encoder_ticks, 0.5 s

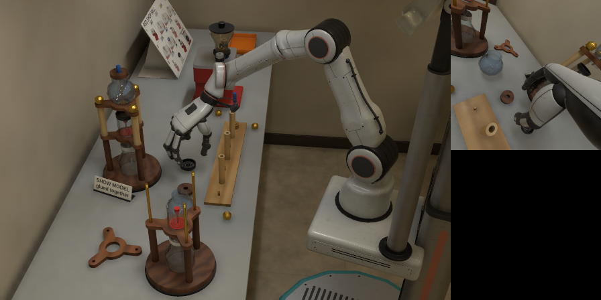R joints 14 24 104 36 53 -109, 647 -8 130, -1 2 -100, 67 74 1, 71, tips 21 20 177, 34 112 178, 9 113 178, -14 57 94, -30 55 85. Torso joints 471. Base. Camera -57 1322 1244, 32 -74 -59, -92 -39 -1
2205,2320,3226,2457,2648,807,71,21,20,177,34,112,178,9,113,178,-14,57,94,-30,55,85,471,0,0,2048

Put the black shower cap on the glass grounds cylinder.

2264,2493,3077,2459,2658,739,71,21,20,177,34,112,178,9,113,178,-14,57,94,-30,56,85,471,0,0,2048
